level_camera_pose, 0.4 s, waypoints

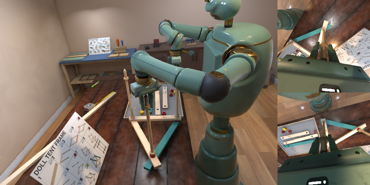R 165 448 987, 0 100 0, -11 0 -99, 29. L -17 449 690, 0 100 0, -91 0 -40, 29. Base. Camera 825, -6 48 88, 99 12 0
R541612497500600500489500401029 L496612423500600500409500460029 B500500500

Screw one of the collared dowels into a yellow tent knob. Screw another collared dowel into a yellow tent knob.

R541613497500600501423500436000 L496613423500600500405500531000
